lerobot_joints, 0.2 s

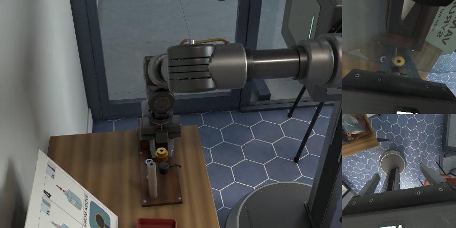R joints 135 36 -87 139 -79 46 -161, 328 -205 393, 0 0 -100, 0 -100 0, 110. L joints 95 10 -124 93 -56 3 86, 517 113 36, 1 0 -100, -100 -6 -1, 37. Torso joints 705. Base. Camera 512 1070 964, -2 -77 -63, -100 4 -2
{"right_j1.pos": 135.2, "right_j2.pos": 35.8, "right_j3.pos": -86.5, "right_j4.pos": 138.7, "right_j5.pos": -78.9, "right_j6.pos": 46.2, "right_j7.pos": -161.1, "right_grip.pos": 100, "left_j1.pos": 95.3, "left_j2.pos": 9.7, "left_j3.pos": -124.4, "left_j4.pos": 92.9, "left_j5.pos": -56.4, "left_j6.pos": 3.3, "left_j7.pos": 86.0, "left_grip.pos": 34, "t1.pos": 705.3, "forward.pos": 0.0, "left.pos": 0.0, "turn_left.pos": 0.0}

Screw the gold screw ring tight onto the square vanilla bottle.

{"right_j1.pos": 135.3, "right_j2.pos": 35.8, "right_j3.pos": -86.5, "right_j4.pos": 138.7, "right_j5.pos": -78.9, "right_j6.pos": 46.2, "right_j7.pos": -161.1, "right_grip.pos": 100, "left_j1.pos": 96.2, "left_j2.pos": 9.9, "left_j3.pos": -123.8, "left_j4.pos": 93.7, "left_j5.pos": -57.0, "left_j6.pos": 3.7, "left_j7.pos": 86.5, "left_grip.pos": 28, "t1.pos": 705.3, "forward.pos": -0.1, "left.pos": 0.0, "turn_left.pos": 0.0}
